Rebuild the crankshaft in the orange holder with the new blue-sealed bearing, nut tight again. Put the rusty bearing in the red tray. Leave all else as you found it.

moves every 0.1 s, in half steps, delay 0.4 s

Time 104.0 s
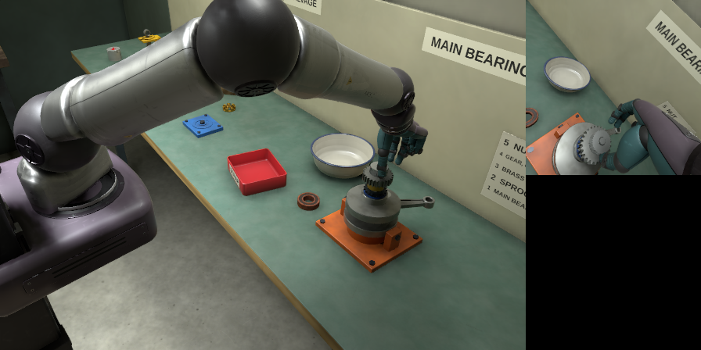C536 R565627435500600500561500579050t514509624i524575625m506575625r490540566l478539560e497536353

Rt500517499
R498498506t499518498
Rt498519498
Rt498519498
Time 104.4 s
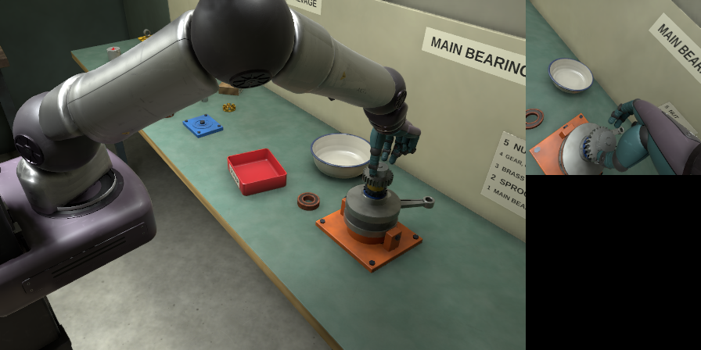C536 R562627436500600500561500579050t519510625i524575625m506575625r490540566l478539560e496534354

R498498509t498520497
R496498515t497521497
R493496518t497522497
R492496522t498522496
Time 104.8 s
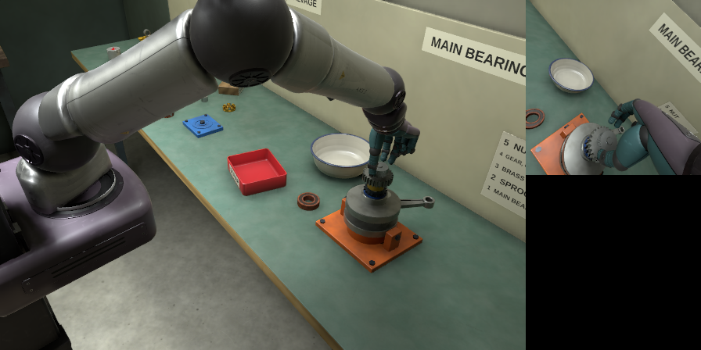C536 R562627436500600500561500579048t519512625i524575625m506575625r490540566l478539560e496534354

R494496526t499523496
R499498527t499524496
R504496524t497523496
R509496518t494517496
